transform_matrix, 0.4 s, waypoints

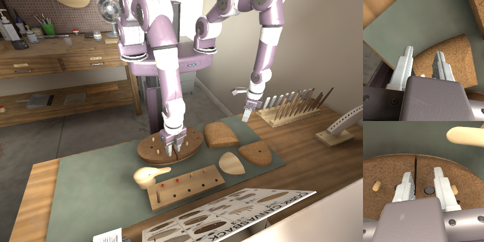R 452 -133 93, 0 -1 -100, 26 -97 0, 33. L 397 275 121, 0 0 -100, 70 -71 0, 33. Base. Camera 875 -285 644, -69 30 -65, 37 93 4
right matrix: 0.966 0.260 -0.002 0.452 0.260 -0.966 -0.005 -0.133 -0.004 0.004 -1.000 0.093; gripper: 0.033
left matrix: 0.712 0.702 -0.001 0.397 0.702 -0.712 0.000 0.275 0.000 -0.001 -1.000 0.121; gripper: 0.033
base: 0.000 0.000 0.000

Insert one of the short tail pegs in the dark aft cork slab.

right matrix: 0.966 0.260 0.002 0.558 0.260 -0.966 -0.001 -0.092 0.002 0.001 -1.000 0.100
left matrix: 0.712 0.702 -0.001 0.398 0.702 -0.712 0.001 0.275 0.000 -0.002 -1.000 0.121
